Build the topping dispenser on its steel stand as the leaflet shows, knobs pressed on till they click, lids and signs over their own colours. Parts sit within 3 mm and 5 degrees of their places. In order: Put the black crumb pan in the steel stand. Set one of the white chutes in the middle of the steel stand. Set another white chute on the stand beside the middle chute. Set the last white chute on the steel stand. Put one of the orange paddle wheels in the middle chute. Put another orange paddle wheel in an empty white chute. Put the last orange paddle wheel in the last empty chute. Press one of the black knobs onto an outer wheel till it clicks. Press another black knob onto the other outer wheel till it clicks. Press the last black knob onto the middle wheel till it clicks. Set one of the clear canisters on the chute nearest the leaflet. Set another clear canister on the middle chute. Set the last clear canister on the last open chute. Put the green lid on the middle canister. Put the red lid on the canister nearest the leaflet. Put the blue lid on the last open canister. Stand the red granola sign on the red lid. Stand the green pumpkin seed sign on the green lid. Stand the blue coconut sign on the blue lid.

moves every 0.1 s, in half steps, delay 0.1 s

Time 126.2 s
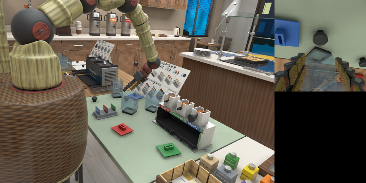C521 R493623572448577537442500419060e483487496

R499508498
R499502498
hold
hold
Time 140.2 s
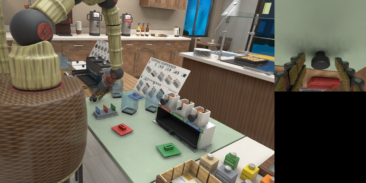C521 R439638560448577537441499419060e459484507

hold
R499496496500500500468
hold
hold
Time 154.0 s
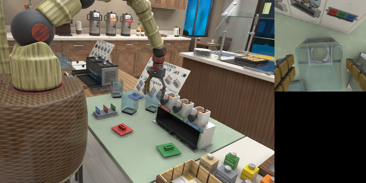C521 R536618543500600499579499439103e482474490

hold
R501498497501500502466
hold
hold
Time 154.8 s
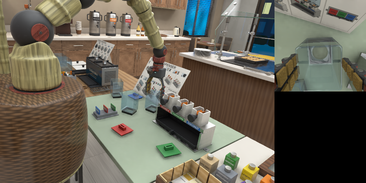C521 R536618543500600500579500439083e482474490

hold
hold
hold
R499482496
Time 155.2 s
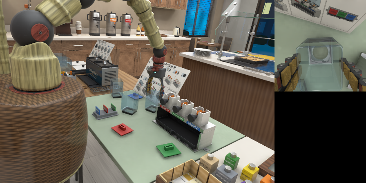C521 R535618543500600500579500439077e482474490

R499452496500498500500
R503414493500494500500
R506380484500488500500
R514364471498478501500
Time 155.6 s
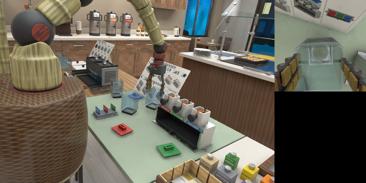C521 R536610543500600500580500440077e480468488

R521362456498464501500
R531372442497450502500
R541382428495436503500
R548396414493424505500
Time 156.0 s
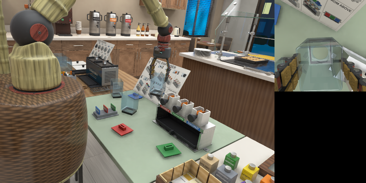C521 R539584535500600499592500461077e476452478

R552414403495414506500
R553432401495410506500
R551452404495414506500
R542478420496428505500
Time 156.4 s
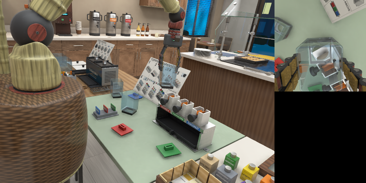C521 R549566517498600496598503518077e476443466

R529512446498450504500
R516530470498472501500
R505526489
R499512496
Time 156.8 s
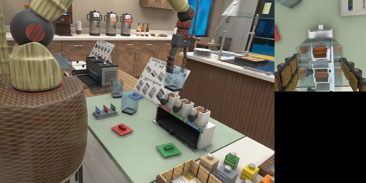C521 R556567505497600493585506553077e480444462

hold
hold
hold
hold
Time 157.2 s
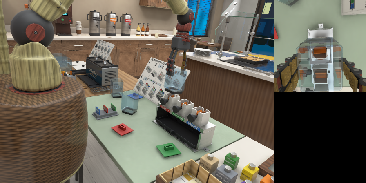C521 R556569505498600493584506554077e480444462

hold
hold
R496496501
R494496502
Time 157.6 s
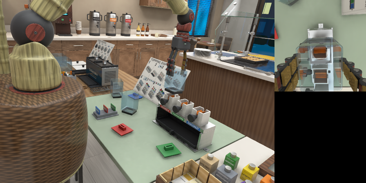C521 R556569505498600493584506554077e480445462

hold
hold
hold
hold
R496502498497498499500
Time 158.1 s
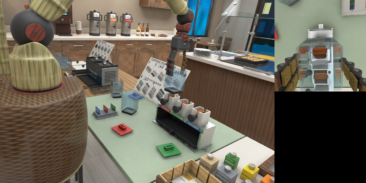C521 R556569505498600493584506554077e480445462

R496506498
R496510498
R498506497
R497506492
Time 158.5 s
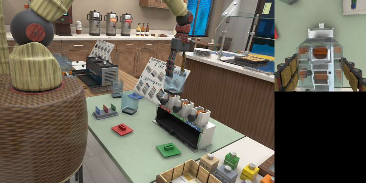C521 R556571505498600491584507554077e481445463

R496504491
R495504489
R496502491
R497502492
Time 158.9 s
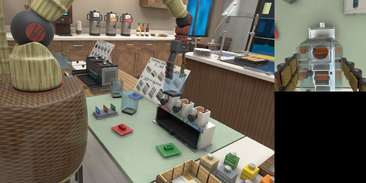C521 R555573504498600491584507554077e481446463

R498502494503498501500
R497502495506498498500e509500499
R495502493508500497500e507498495
R495502493506500498500e508500497
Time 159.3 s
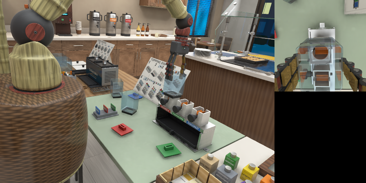C521 R555574503498600494583505555077e481445462

R495506493504500499500e509508499
R498504497506500498500e509508499
R498504497e506508498
R498502497e508510502
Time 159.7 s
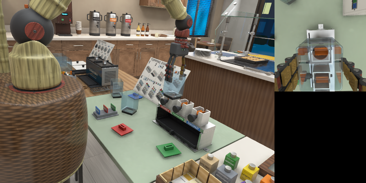C521 R555576502499600498583502555077e481444460

R499500498502500499500e509510503
Re511510505
hold
hold
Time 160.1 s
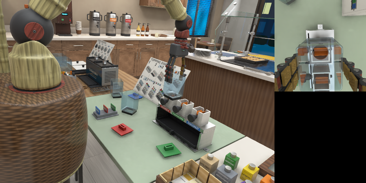C521 R555576502500600499583501555077e481444459

hold
R499496498
hold
hold
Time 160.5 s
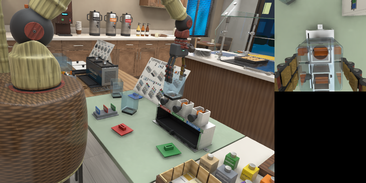C521 R555576502500600499583501555077e481444460

hold
R497498499500500500525
hold
hold
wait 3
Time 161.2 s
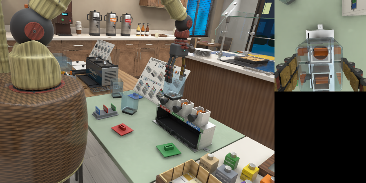C521 R555577502500600499584501555082e481444460

hold
hold
R499494498
R497474499
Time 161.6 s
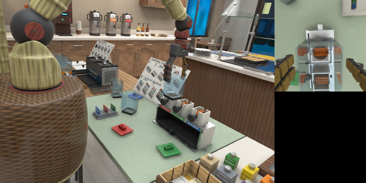C521 R555577502500600499583501555102e481444460

R494450499
R477438509500494500500
R455448519500488500500
R427484535500482500500
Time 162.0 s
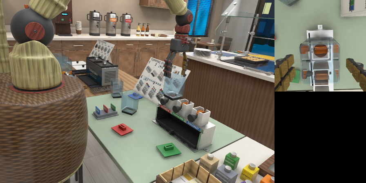C521 R555571502500600499583500555102e478440458

R408526546500478500500
R396558550499474503500
R399566550501474502500
R401568546501474502500
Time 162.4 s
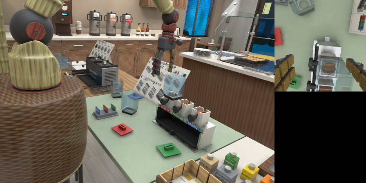C521 R537572511500600499573501568102e470437462

R402570545503474501500
R402570545503476501500
R402570545501476502500
R409566543501476502500
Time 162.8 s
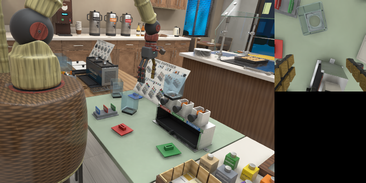C521 R520585520500600499562500579102e465440471

R417564538503478501500
R437556529503484501500
R461544517503490501500
R483528507
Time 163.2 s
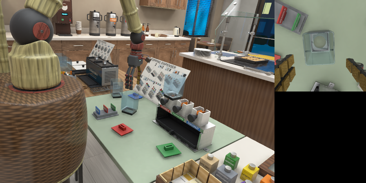C521 R500601530500600499547500588102e461446481

R494516499501498502500
R499504498
hold
hold
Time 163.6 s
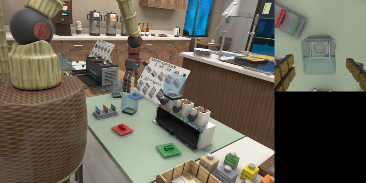C521 R498605531500600500545500589102e461449484

R499498496
R499500496
R499520496
R498544494500502500500
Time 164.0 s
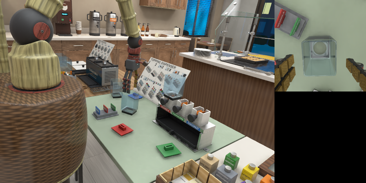C521 R498606531500600500545500589102e461449484

R498560494
R501554497502502499500
R499534496
hold
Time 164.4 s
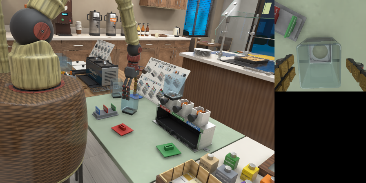C521 R498617531499600500546501589102e464456488

R501496497
hold
hold
hold
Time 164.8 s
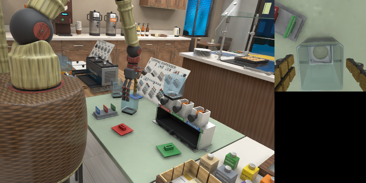C521 R498618530500600500546500589102e465457488

hold
R501496497
hold
hold
R501496497500500500466
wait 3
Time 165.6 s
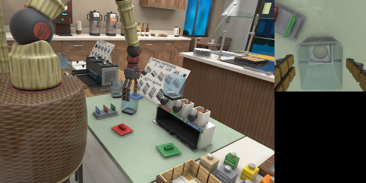C521 R498618530500600500546500589102e465457488

hold
hold
hold
hold
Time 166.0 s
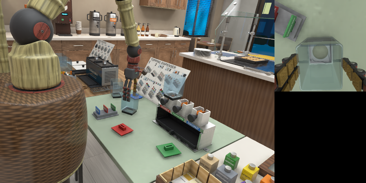C521 R498618530500600500546500589082e465457488

hold
hold
R501486497
R501458497
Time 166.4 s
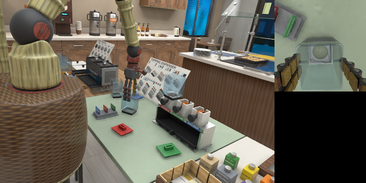C521 R498618530500600500546500589077e465457488

R501422497
R499388496
R498368497
R498360497
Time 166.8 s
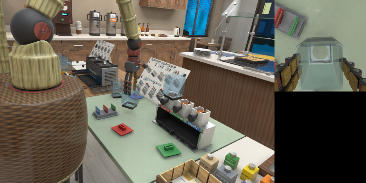C521 R498605530500600500546499589077e461448483

R501360497
R501360497
R502360499
R499360498
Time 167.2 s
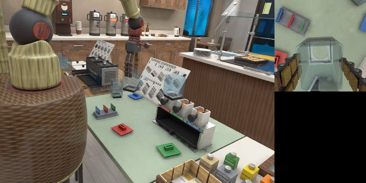C521 R498581530500600501546499589077e452432471

R502360496
R510360490500502500500
R529374478499506503500
R558400458499512503500
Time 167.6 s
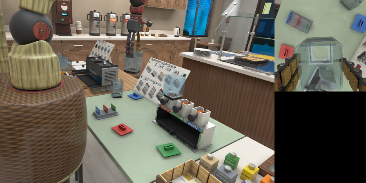C521 R498550530501600501547499588077e443422459

R589434439499516503500
R608470428499520503500
R615492424498522504500
R614504422498522504500
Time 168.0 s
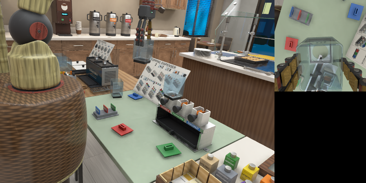C521 R511535521499600501554500584077e446420453

R614502422499522503500
R611502419498524501500
R613502420498524501500
R613504420498522501500
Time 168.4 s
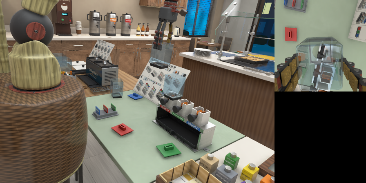C521 R537536504495600501568503573077e459424450

R614504422498522501500
R612508423498522501500
R602524430498520501500
R582556443498516501500
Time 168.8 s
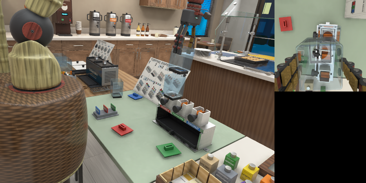C521 R560538488492600501579505561077e474432447

R554590463500510500500
R522612482499506498500
R502610496
R494586502
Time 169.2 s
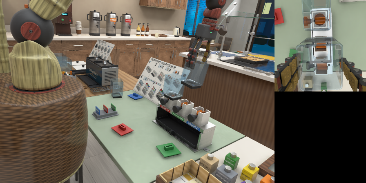C521 R574554479491600502583507555077e487442446

R494558502
R496532501
R496516498
R497502499
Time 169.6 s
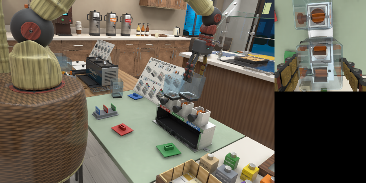C521 R573568479492600501584506554077e491448447

hold
hold
hold
hold
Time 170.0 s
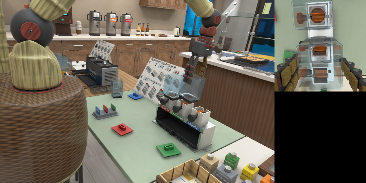C521 R573569479492600501584506554077e491448447

hold
R496494501
R493494500
hold
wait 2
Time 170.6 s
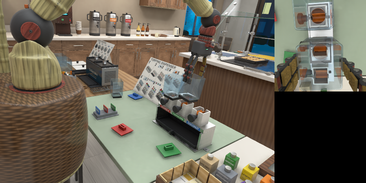C521 R573569479492600501584506554077e491448447

R498498501
R497502502
R495506503
R494506502
R494506502
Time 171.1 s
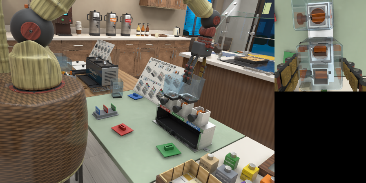C521 R573570480492600501584506554077e491448448

R493506500
R490506500
R488504501
R487502502
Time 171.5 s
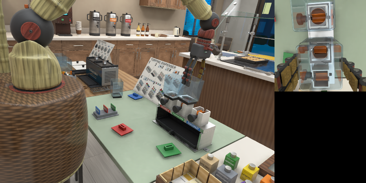C521 R572573480492600501584506554077e491449448

R489502502
R491502501499500498500
R493502500499500496500
R491502501500500493500
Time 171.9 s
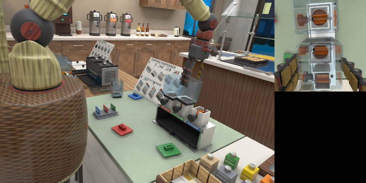C521 R570574480492600501584506554077e491448448

R491502501500500493500
R493502500500500493500
R494502499499500496500
R494504499499500496500
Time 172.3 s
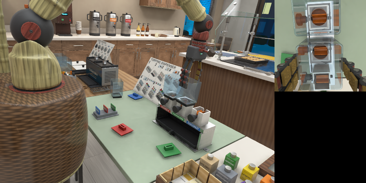C521 R569575480497600501584502554077e488447449

R496504501
R496504501
hold
hold
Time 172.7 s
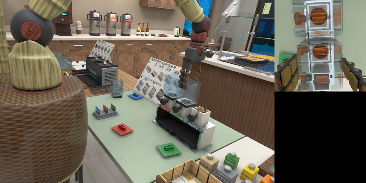C521 R569576480499600500584500554077e488446449

R497496499500500500500
hold
hold
hold
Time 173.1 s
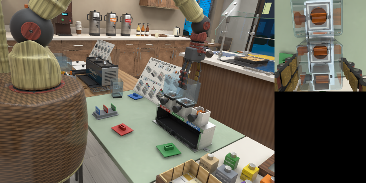C521 R569577480500600500584500554077e488446449

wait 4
R496496501500500500525
hold
hold
R497496499
hold
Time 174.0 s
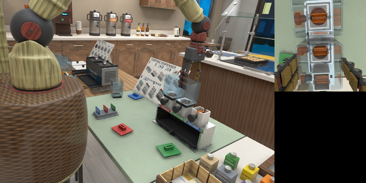C521 R569577481500600500584500554077e488446449

hold
hold
hold
R497494499
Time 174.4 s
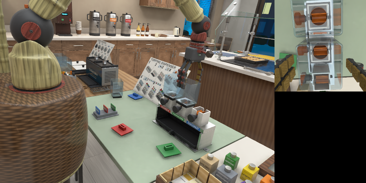C521 R569576480499600500584500554102e488446449

R496472501
R492444503
R472426526500502500500
R445428555
